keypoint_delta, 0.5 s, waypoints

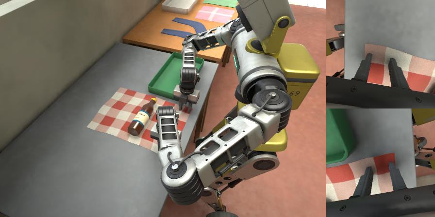R 100 769 729, 0 100 0, 92 0 -40, 33. L 5 769 504, 0 100 0, -92 0 40, 35. Base. Camera 1582, -1 72 69, 100 1 0

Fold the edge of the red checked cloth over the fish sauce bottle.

R487504505521500493483500510 L488504504520500493480500511 B500500500
